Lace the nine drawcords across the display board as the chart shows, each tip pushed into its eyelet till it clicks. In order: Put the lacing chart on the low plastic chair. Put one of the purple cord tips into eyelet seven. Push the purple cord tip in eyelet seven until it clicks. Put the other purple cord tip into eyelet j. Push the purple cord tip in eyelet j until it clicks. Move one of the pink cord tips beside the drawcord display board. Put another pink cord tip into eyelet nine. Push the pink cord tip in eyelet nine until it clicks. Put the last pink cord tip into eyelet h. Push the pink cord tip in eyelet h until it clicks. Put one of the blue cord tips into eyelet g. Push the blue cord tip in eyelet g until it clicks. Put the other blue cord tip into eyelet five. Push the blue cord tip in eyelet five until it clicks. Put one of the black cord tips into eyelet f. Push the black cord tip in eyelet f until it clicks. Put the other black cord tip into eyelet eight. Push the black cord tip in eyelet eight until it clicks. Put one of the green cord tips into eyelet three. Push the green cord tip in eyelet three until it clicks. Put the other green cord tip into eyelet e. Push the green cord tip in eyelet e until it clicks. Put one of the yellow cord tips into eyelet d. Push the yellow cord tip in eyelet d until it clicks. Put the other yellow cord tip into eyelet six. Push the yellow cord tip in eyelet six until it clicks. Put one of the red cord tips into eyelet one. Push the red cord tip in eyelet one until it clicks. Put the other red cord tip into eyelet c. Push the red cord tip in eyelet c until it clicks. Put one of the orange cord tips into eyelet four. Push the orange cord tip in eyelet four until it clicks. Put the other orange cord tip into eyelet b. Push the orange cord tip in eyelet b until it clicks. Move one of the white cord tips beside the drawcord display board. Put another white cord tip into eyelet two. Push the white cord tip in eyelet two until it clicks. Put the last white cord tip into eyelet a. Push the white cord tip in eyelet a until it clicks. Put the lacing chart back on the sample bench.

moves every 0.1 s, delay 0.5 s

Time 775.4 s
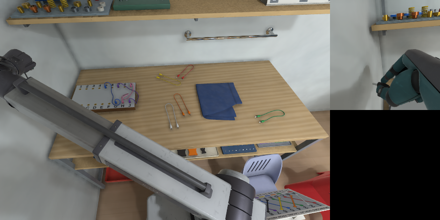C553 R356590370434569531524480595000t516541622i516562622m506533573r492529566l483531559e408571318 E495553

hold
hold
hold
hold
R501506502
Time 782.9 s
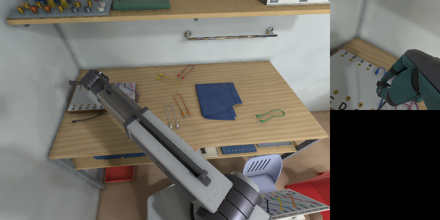C552 R408645402478597509490489599000t516540622i516563622m507533575r492530569l483531561e444602354 E495553

R502503503503492485500
R501506502503492485500
R501509500503492485500
R502512499504492485500
R503515499504491485500
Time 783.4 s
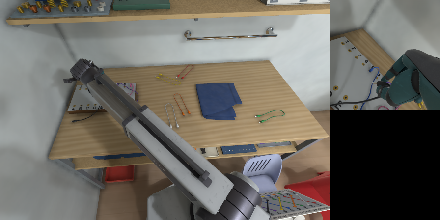C552 R410642404506599509472493596000t516540622i516563622m507533575r492530569l483531561e437596357 E495553

R502517498505491485500
R502519498506491486500
R502522498506491486500
R503525498506491486500
R503529497507491487500
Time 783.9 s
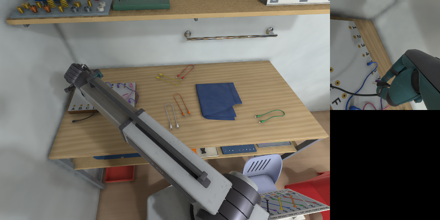C552 R412648404534592520454498589000t516540622i516563622m507533575r492530569l483531561e431602356 E495553

R502531497506492489500
R502531499504494492500
R502528500503497496500
R501521500501499498500
R500514500
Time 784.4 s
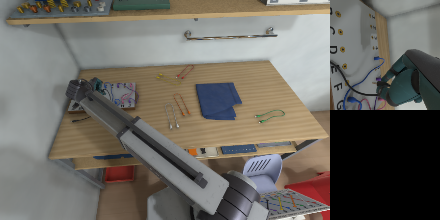C552 R413660403550578537440501580000t516540622i516563622m507533575r492530569l483531561e427617349 E495553

R501506501
R501501501
hold
hold
hold
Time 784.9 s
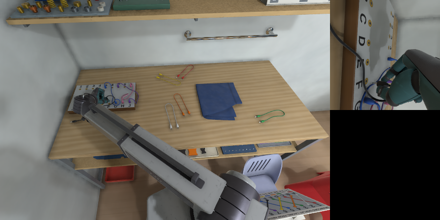C552 R413673403555572543436503577000t516540622i516563622m507533575r492530569l483531561e426630347 E495553

hold
hold
hold
hold
hold
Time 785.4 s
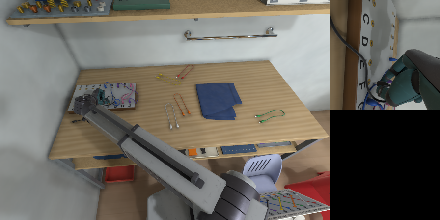C552 R414673403555572543436503577000t516540622i516563622m507533575r492530569l483531561e426630347 E495553

hold
R501501500501500502500t501507497i500495499
R502502499503500503500
R502503499502500502500
R501505500
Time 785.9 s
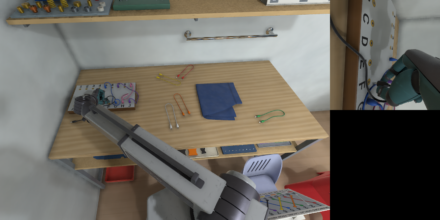C552 R414673403555572543436503577000t516540622i516563622m507533575r492530569l483531561e426630347 E495553

R501504501
R501503501
R501503501
hold
R501501501t501507498i501493499
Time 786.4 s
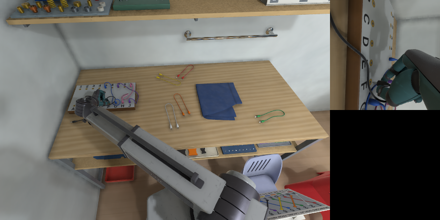C552 R414675402553572545436499577000t516541622i515564622m507533575r492530569l483531561e428632346 E495553

hold
hold
hold
hold
hold
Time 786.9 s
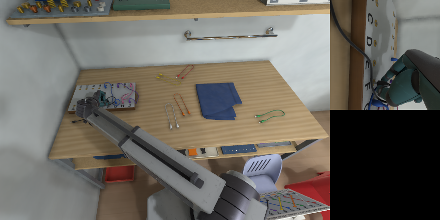C552 R414676402553572545436499577000t516541622i515564623m507533575r492530569l483531561e428633346 E495553

hold
hold
hold
hold
R501501500t501509496
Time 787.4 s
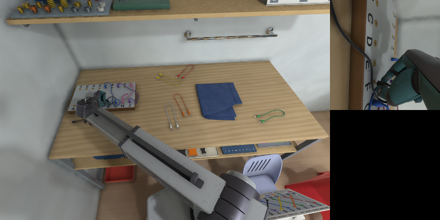C552 R414676402553572545436499577000t516540622i516563622m507533575r492530569l483531561e428633346 E495553

R501502500t501511495i501491498m500500499r500500497l501500499
R501503500t501513495i501490498m500500497r500500496l501500498
Rt501514494i502487497m500499496
R502503501t502515494i503484496r500500496l500500498
R502503501t502516493i503481495m500499497r500500496
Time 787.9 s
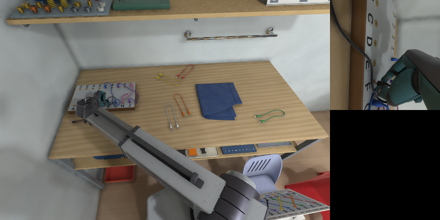C552 R414676402553572545436499577000t516540622i516564622m507533575r492530569l483531561e428634346 E495553

R501503501t503518491i503479494
R501503501t503520490i503477493l501501499
hold
R501502500
Ri504478494m500500498
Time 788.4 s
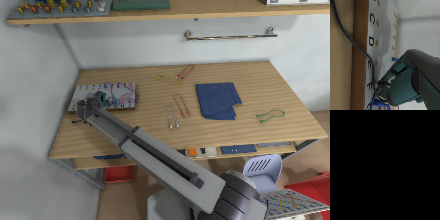C553 R413682398552572545436499576000t516542621i516564623m507533572r492529565l482530558e428639342 E495553

hold
Rt504522489i504474492
R501501500t504524487i504472490
R501500500t503519491i503479494
Rt501507497i501493498m501500500
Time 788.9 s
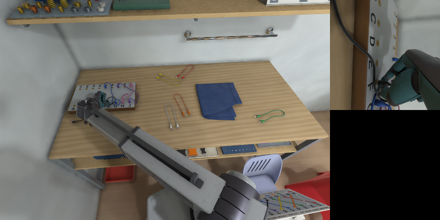C553 R413682398552572545436499576000t516543621i515564622m507533571r492529564l483531556e428639342 E495553

Rt499500500i499500500m500500501r500500501l500500501
Rt499499500i500501500m500500501r500500501l500500501
R501500501t500499500m499500500r500500499l501500500
Rt500499500i501500500r500500499l500500499
Rt500497499i500502500
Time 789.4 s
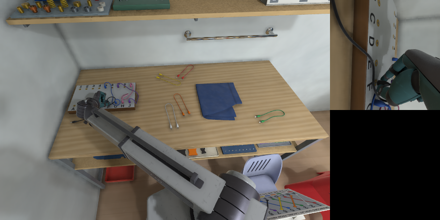C552 R414677402553572545436499577000t516542621i516564623m507533570r492529564l483531556e428634345 E495553

Rt501496499i500503500
Rt500497500
Rt500496501i499500500m500501503r500500504l501499504
R501499501t499494501i499498500m500500507r499500507l501499507
R500497502i500497500m500501506r499500505l501500509
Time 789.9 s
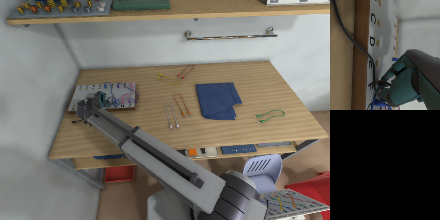C552 R414677402553572545436499577000t515540622i516567623m506533571r492529564l482531556e428634346 E495553

R500495503t500496500i500497500m500502510r499499506l500501509
R499494503i500497500r500500505
R499494503m500502507r500500505
R500496502m500502505r500501503
Rl500501502
Rr500501501l500501502
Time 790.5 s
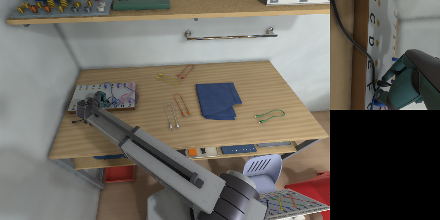C552 R414677402553572545436499577002t515532622i515567623m506533577r492529570l482530563e428634346 E495553

Rt500503500i501497499m500500501r499502502l500501503
Rt500505500i501495499
Ri500498500
Rt500504500i499503501
Rt500504500i499503501
